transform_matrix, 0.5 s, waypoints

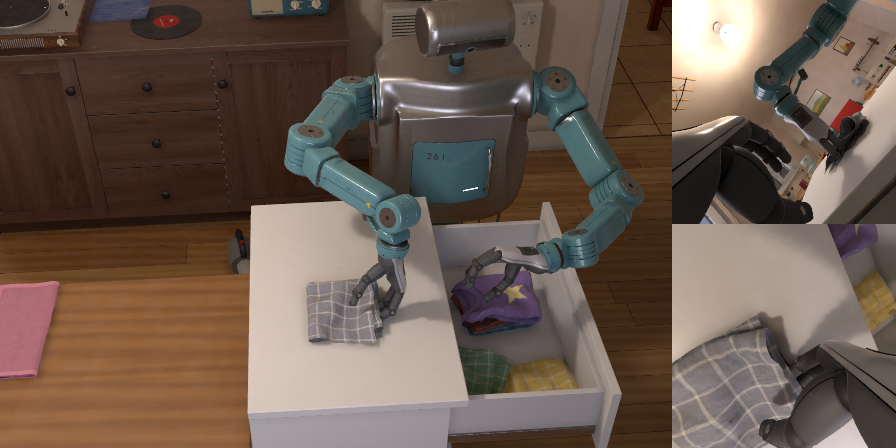R 630 -251 248, 32 -70 -64, -1 67 -74, 35, tips 15 22 124, 21 72 125, 4 72 125. L 626 -14 283, 33 -70 -64, -2 67 -74, 49, tips 15 -15 125, 21 -79 125, 4 -79 126. Base. Camera 1958 -341 1600, -76 2 -65, 4 100 -2
right matrix: -0.949 -0.011 0.316 0.630 -0.242 0.670 -0.702 -0.251 -0.204 -0.743 -0.638 0.248; gripper: 0.035; thumb: 0.015 0.022 0.124; index: 0.021 0.072 0.125; middle: 0.004 0.072 0.125
left matrix: -0.945 -0.023 0.328 0.626 -0.258 0.670 -0.696 -0.014 -0.203 -0.742 -0.639 0.283; gripper: 0.049; thumb: 0.015 -0.015 0.125; index: 0.021 -0.079 0.125; middle: 0.004 -0.079 0.126
base: 0.000 0.000 0.000

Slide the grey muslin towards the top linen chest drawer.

right matrix: -0.951 -0.014 0.310 0.630 -0.213 0.755 -0.620 -0.219 -0.225 -0.656 -0.721 0.258; thumb: 0.015 0.022 0.125; index: 0.021 0.073 0.126
left matrix: -0.945 -0.023 0.328 0.626 -0.258 0.670 -0.696 -0.014 -0.204 -0.742 -0.639 0.283; middle: 0.004 -0.079 0.125
